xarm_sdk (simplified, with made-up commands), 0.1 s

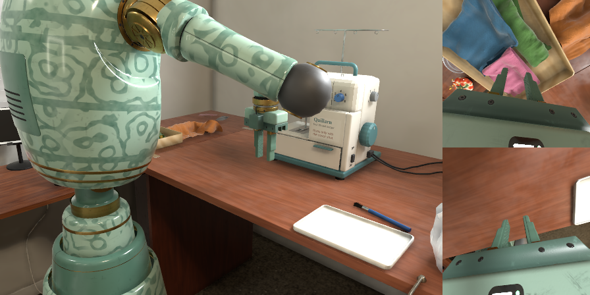R 351 -285 105, 1 -2 -100, -5 -100 2, 30. L 343 335 100, -1 0 -100, 63 -78 0, 36. Base. Camera -355 -870 416, 65 69 -31, 73 -68 0
right.set_servo_cartesian([351.4, -285.3, 104.5, 179.0, -0.7, -2.6])
right.set_gripper_position(232)
left.set_servo_cartesian([343.3, 334.8, 99.7, -179.7, 0.3, 38.8])
left.set_gripper_position(276)
base.move(0.0, 0.0, 0.0)

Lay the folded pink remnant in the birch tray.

right.set_servo_cartesian([351.4, -285.4, 104.6, 179.0, -0.7, -2.6])
left.set_servo_cartesian([343.0, 323.7, 94.3, -179.7, 0.3, 47.8])
